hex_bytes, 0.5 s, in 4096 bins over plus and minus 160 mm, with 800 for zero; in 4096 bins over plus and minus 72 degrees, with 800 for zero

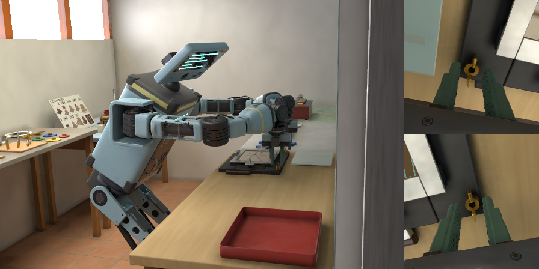R 290 485 1816, 2 100 1, 95 -1 -30, 28. L 377 488 2108, 1 100 0, -95 1 30, 28. Base. Camera 533, -1 19 98, 100 4 0

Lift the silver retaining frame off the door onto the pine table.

8204E369181C93A7FB915851B246A07FA93C7FF90F800800800
